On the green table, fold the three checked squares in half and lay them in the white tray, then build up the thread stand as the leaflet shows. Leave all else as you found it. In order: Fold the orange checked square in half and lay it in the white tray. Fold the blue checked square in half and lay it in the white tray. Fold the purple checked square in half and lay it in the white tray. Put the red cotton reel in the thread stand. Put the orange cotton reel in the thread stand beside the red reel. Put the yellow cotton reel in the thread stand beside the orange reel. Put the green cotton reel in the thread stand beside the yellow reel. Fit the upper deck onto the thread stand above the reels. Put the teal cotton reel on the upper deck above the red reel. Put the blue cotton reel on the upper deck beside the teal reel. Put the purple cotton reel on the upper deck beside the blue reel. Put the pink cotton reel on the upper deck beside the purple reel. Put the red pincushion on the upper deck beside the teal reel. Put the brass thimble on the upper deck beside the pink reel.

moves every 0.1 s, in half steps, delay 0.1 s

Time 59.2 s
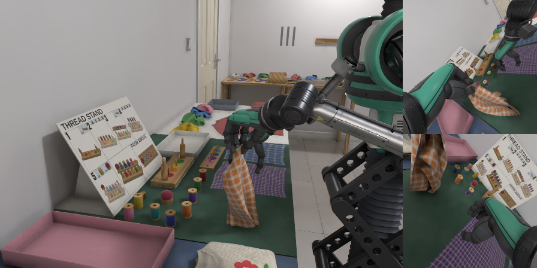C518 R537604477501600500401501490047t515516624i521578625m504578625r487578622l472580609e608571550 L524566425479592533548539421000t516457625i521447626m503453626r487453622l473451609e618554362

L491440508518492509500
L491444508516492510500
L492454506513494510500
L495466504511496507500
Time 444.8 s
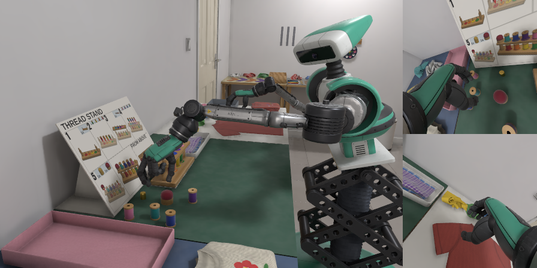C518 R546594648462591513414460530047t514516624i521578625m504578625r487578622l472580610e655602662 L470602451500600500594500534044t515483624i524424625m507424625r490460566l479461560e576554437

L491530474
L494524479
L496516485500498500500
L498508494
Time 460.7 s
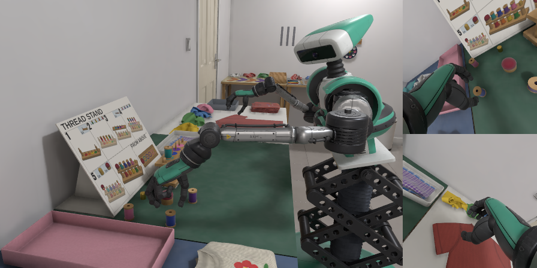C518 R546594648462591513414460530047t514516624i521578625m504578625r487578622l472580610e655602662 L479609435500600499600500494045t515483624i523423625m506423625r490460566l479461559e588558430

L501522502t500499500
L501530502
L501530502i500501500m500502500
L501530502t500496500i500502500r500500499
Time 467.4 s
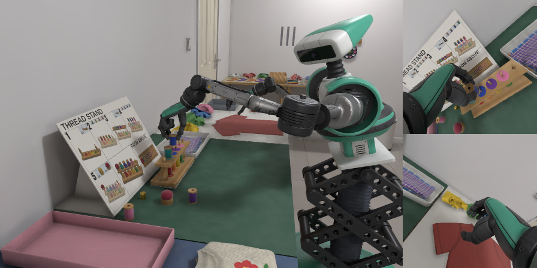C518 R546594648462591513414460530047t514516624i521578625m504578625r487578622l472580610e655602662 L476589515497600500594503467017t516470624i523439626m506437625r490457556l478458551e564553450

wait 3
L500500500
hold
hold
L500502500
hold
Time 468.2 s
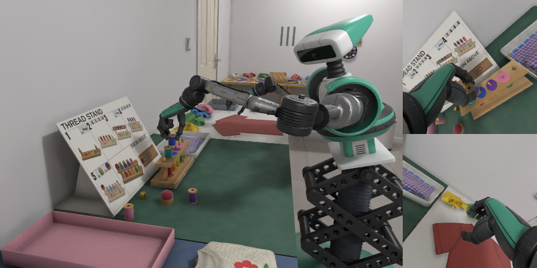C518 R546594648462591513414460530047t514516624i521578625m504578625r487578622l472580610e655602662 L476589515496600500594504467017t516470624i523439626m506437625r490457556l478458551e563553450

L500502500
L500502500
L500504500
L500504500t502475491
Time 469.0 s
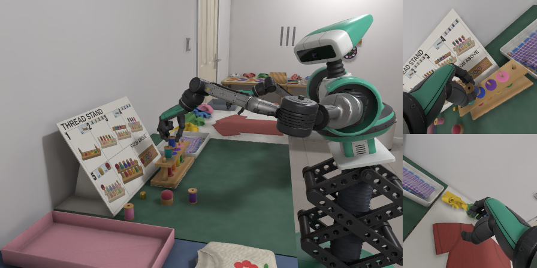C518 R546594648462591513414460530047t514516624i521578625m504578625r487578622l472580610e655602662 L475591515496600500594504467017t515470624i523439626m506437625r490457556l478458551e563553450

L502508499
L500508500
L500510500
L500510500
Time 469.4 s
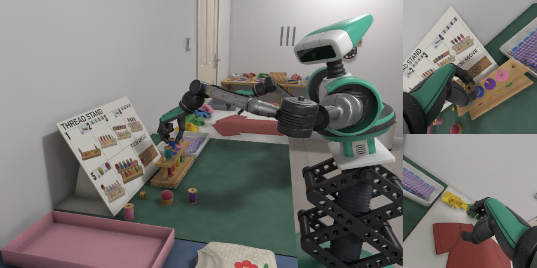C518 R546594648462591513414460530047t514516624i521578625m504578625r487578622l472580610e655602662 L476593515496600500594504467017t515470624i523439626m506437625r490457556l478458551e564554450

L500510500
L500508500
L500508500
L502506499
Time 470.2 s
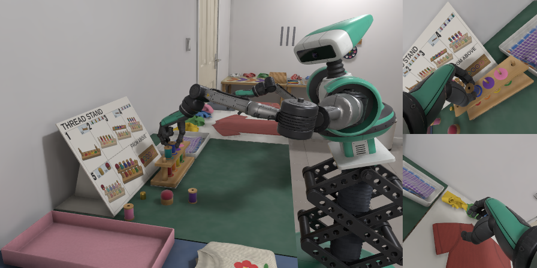C518 R546594648462591513414460530047t514516624i521578625m504578625r487578622l472580610e655602662 L475596515496600500594504467017t515470624i523439626m506437625r490457556l478458551e564555450

L502504499
hold
L500502500
hold
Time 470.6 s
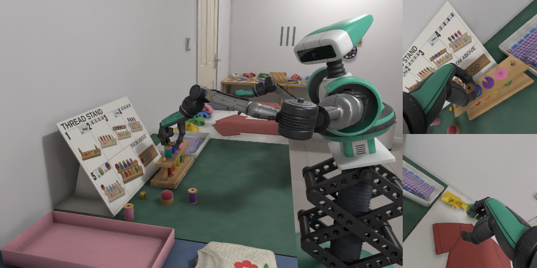C518 R546594648462591513414460530047t514516624i521578625m504578625r487578622l472580610e655602662 L476597515496600500594504467017t515470624i523439626m506437625r490457556l478458551e564555449

hold
Lt501481494i499510496m500509496
Lt500494499i500504499m500503499
Lt500501500i500499500m500499500
Lt500501500m500499500
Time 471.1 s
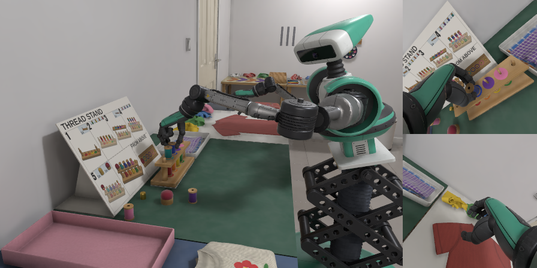C518 R546594648462591513414460530047t514516624i521578625m504578625r487578622l472580610e655602662 L475597515496600500594504467018t515471624i523439625m506436625r490457556l478458551e564555450

Lt500501500i499498500m500498500
Lt500502500i499498500m500498500
Lt500505500i500492500m500494500r500501501l500501501
Lt500509500i500489500m500492500r500501504l500501504
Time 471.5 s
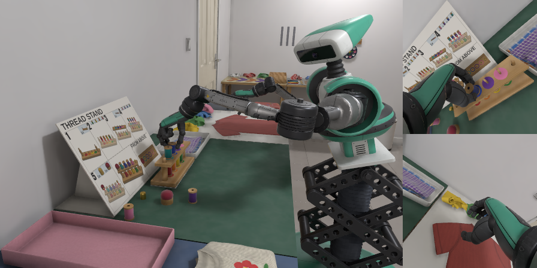C518 R546594648462591513414460530047t514516624i521578625m504578625r487578622l472580610e655602662 L475597515496600500594504467023t515473624i523437626m506434625r490457556l478458551e564555450

Lt500506500i501491500m500494500l500501503
Lt500503500r500501507l501502503
Ll501502503
Lr500501505l501501503
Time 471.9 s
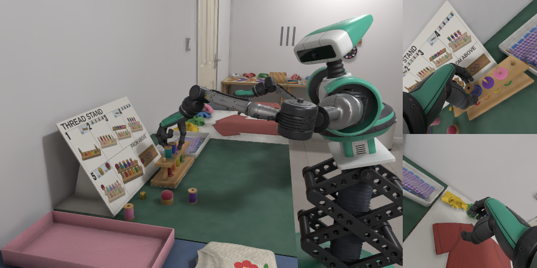C518 R546594648462591513414460530047t514516624i521578625m504578625r487578622l472580610e655602662 L475597515496600500594504467039t515480624i523426626m506427625r490459561l478460555e564555450

Lr500500502
Ll500500502
Lr500500501
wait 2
L502488499t500494500i500507500m500505500
L502474499t500499500i500500499m500500501
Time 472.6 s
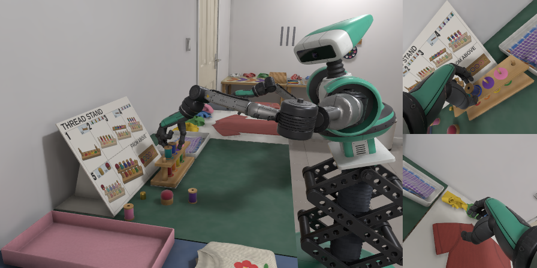C518 R546594648462591513414460530047t514516624i521578625m504578625r487578622l472580610e655602662 L475597515496600500594504467039t515481624i523426626m506427625r490460566l478461559e564555450

L500462500t500501500i500499500
L503460497499500498500m500497500
L519464479499502496500t500504500i500497500m500496500e511482488
L537472460499502493500t500502500m500498500
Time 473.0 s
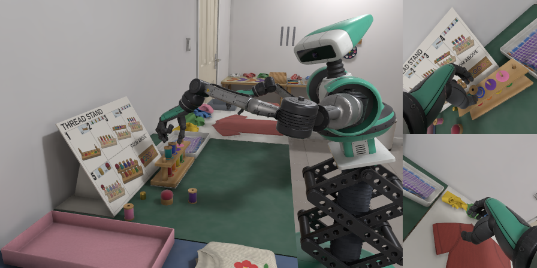C518 R546594648462591513414460530047t514516624i521578625m504578625r487578622l472580610e655602662 L476591515496600500594503467038t515480624i524427626m506427626r490460566l478461559e563554450

L544484446499502496500t500502500i500498500m500498500
L541498443500504497500
L535508438500504497500
L529514435500504497500
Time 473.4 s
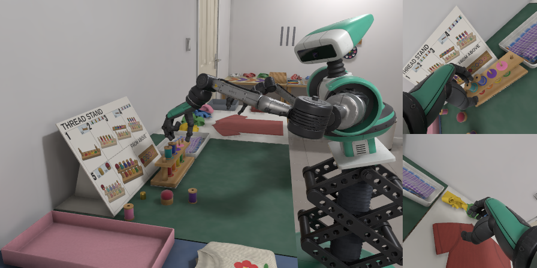C518 R546594648462591513414460530047t514516624i521578625m504578625r487578622l472580610e656601662 L483587506499600500594501465043t514482624i524424626m506424626r490460566l478461559e571553443

L525520433499504498500
L521524431500504500500
L517528429500504500500
L514532429500504500500
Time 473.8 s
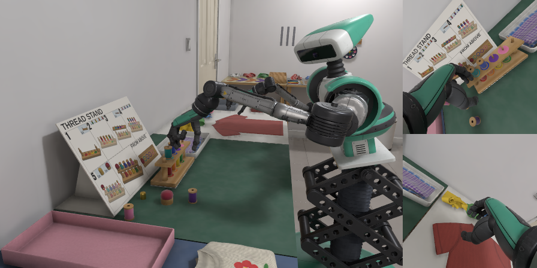C518 R546594648462591513414460530047t514516624i521578625m504578625r487578622l472580610e656601662 L489591492500600499593500463043t514482624i524424626m506424626r490460566l478461559e580555435

L515534433500504500500
L514534437500504500500i500499500m500499500
L512538441
L511542447t501501500
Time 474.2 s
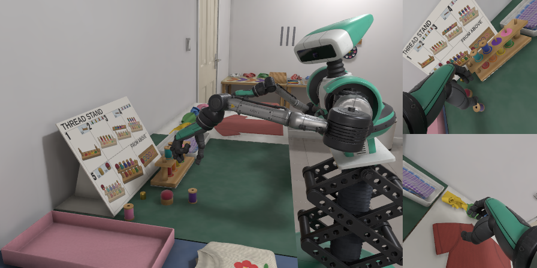C518 R546594648462591513414460530047t514516624i521578625m504578625r487578622l472580610e656601662 L492598479499600500592500460043t514482624i524424626m506424626r490460566l478461559e589557430

L510542456
L507538464
L504532473
L503524482
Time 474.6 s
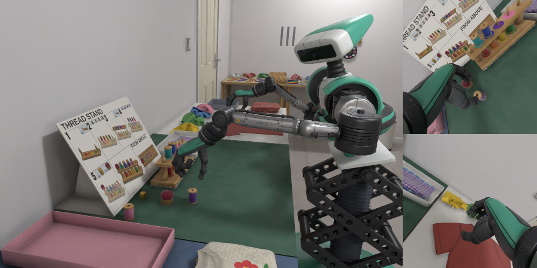C518 R546594648462591513414460530047t514516624i521578625m504578625r487578622l472580610e656601662 L493606469500600500592500460045t515483624i524423626m506423626r490460566l478461559e594558428

L501512492
L500504497
hold
hold
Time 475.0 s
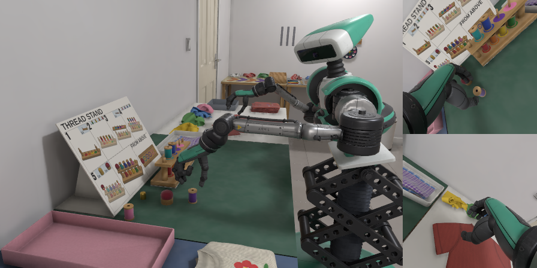C518 R546594648462591513414460530047t514516624i521578625m504578625r487578622l472580610e656601662 L494609467500600499592500460045t515483624i524423626m506423626r490460566l478461559e595558427

hold
L502510499
L502522499t500499500i500501500m500501500
L502530499
L500528500
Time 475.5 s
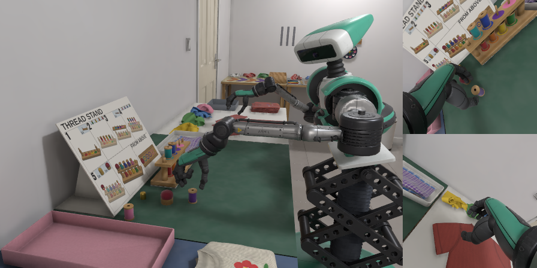C518 R546594648462591513414460530047t514516624i521578625m504578625r487578622l472580610e656601662 L494612467500600499592500460044t515483624i524424626m506423626r490460566l478461559e595558427

L500528500t500499500i500501500m500501500
L500528500
L500518500
hold
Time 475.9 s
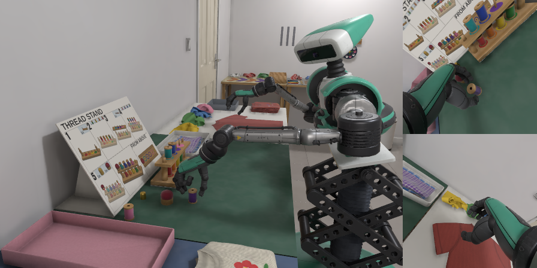C518 R546594648462591513414460530047t514516624i521578625m504578625r487578622l472580610e656601662 L494618467500600499592500460042t515482624i524425626m506425626r490460566l478461559e594559428

hold
L500500500502502499500
hold
L500500500500500500500
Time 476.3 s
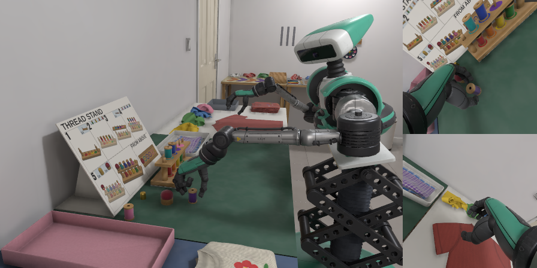C518 R546594648462591513414460530047t514516624i521578625m504578625r487578622l472580610e656601662 L494618467500600500591500459042t515482624i524425626m506425626r490460566l478461559e594559428

Lt500495500i500505500m500505500
hold
Lt500495500i500506500m500506500
Lt499496500i500506500m500506500
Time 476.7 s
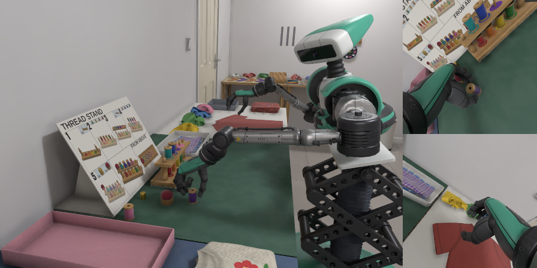C518 R546594648462591513414460530047t514516624i521578625m504578625r487578622l472580610e656601662 L494618467500600500591500459034t516478625i524429626m506429626r490460566l478461559e594559428

Lt499496500i500506500m500506500
Lt500496500i500506500m500506500
Lt500495500i500506500m500506500
Lt500495500i500506500m500506500
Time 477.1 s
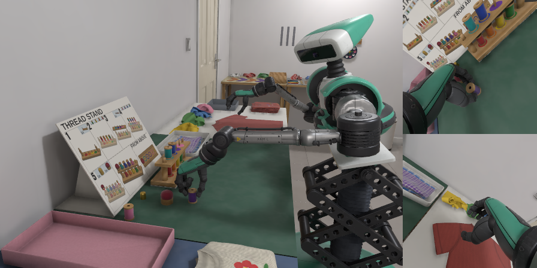C518 R546594648462591513414460530047t514516624i521578625m504578625r487578622l472580610e656601662 L494618467500600500591500459023t515474625i524436626m506436626r490460566l478461559e594559428

Lt500500499i500501500m500503500
Lt501489497i499505498m500504498r500500499
Lt502479493i498509496m499508495r500500497l501499498
Lt503472490i498513495m499511494l501499497
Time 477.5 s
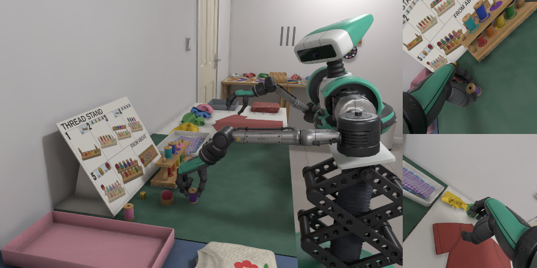C518 R546594648462591513414460530047t514516624i521578625m504578625r487578622l472580610e656601662 L494618467500600500591500459020t515473624i524438626m506439626r490460566l478461559e594559428

Lt503473491r500500497
Lt503475491i498514495r500500497l501500498
Lr500500497l501500498
Lr500500497l500500498
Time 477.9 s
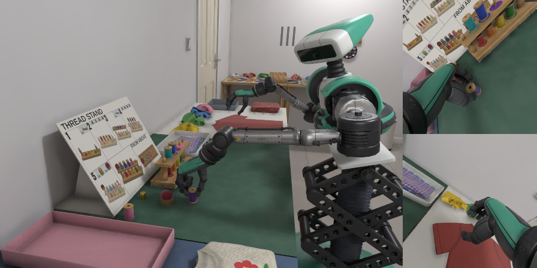C518 R546594648462591513414460530047t514516624i521578625m504578625r487578622l472580610e656601662 L494618467500600500591500459018t515471624i524438625m506440625r490460562l479461556e594559428

hold
Lr500499497l500500498
hold
L500498500
L500490500r500499498l500499499
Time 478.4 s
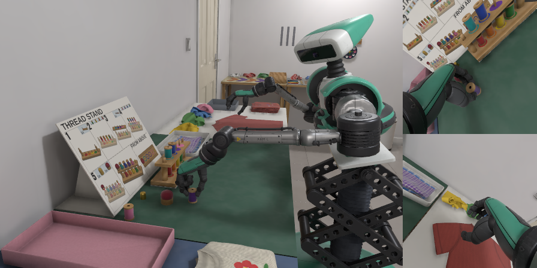C518 R546594648462591513414460530047t514516624i521578625m504578625r487578622l472580610e656601662 L494618467500600500591500459018t515471624i524438625m506440625r490459558l479461553e594559428

L500482500
L502470499
L501462502t502475492r499499499l500499499
L501450504
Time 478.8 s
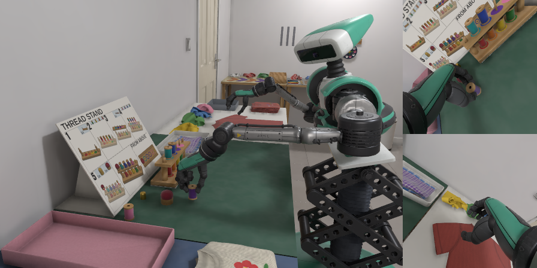C518 R546594648462591513414460530047t514516624i521578625m504578625r487578622l472580610e656601662 L494614467500600500591500459018t515471624i524438625m506440625r490458557l478460552e594558427

L500444510
L499442521
L499444534
L500450544500498500500
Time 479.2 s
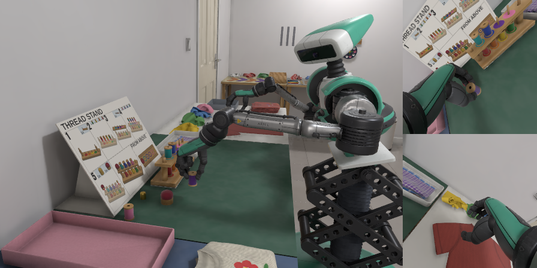C518 R546594648462591513414460530047t514516624i521578625m504578625r487578622l472580610e656601662 L494603470500600500591500459018t515471624i524438625m506440625r490457556l478459551e594557428

L502460550503496500500
L503464557503494500500
L502468563503494500500
L502472568501494502500
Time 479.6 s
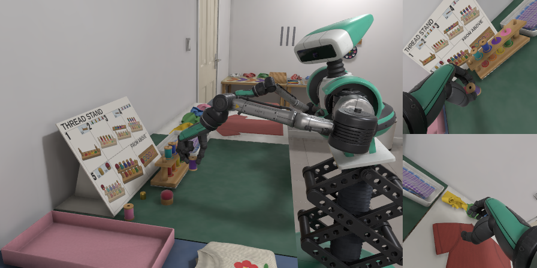C518 R546594648462591513414460530047t514516624i521578625m504578625r487578622l472580610e656601662 L494595480500600501593501462018t515471624i524438625m506440625r490457556l478459551e591557429

L500476570503494503500e469488512
L497478569503494503500e468488518
L493476568504494502500
L492482569
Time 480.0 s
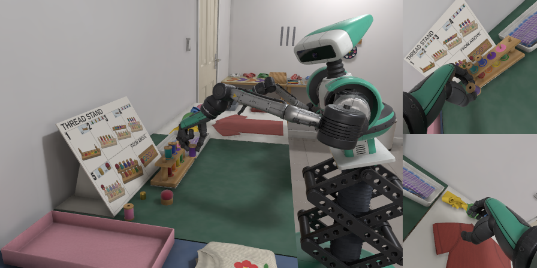C518 R546594648462591513414460530047t514516624i521578625m504578625r487578622l472580610e655602662 L493590494498600503594503466018t515471624i524438625m506440625r490457556l478459551e585555432

L489484569
L487484570
L484484569
L477486567498500501500
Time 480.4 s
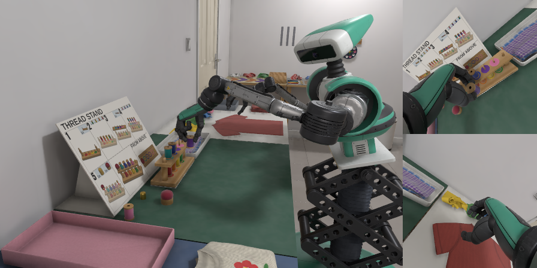C518 R546594648462591513414460530047t514516624i521578625m504578625r487578622l472580610e655602662 L491587508498600504594503467018t514471624i524438625m506440625r490457556l478459551e576554438

L472490561
L466494551e459486544
L463498540
L464504532
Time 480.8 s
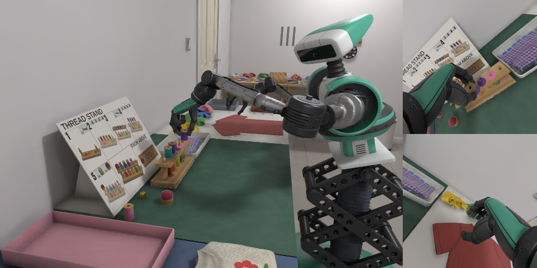C518 R546594648462591513414460530047t514516624i521578625m504578625r487578622l472580610e656601662 L485586520498600503594503467018t514471624i524438625m506440625r490457556l478459551e567553446

L468512524
L473512517
L479508512
hold
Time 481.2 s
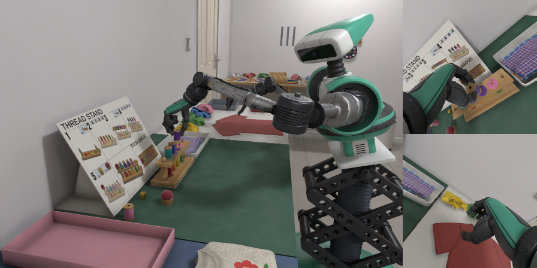C518 R546594648462592513414460530047t514516624i521578625m504578625r487578622l472580610e656601661 L479588524498600503594503467018t514471624i524438625m506440625r490457556l478459551e561552453

hold
L500498500
Lt503475491i497515495m500509496
hold
hold
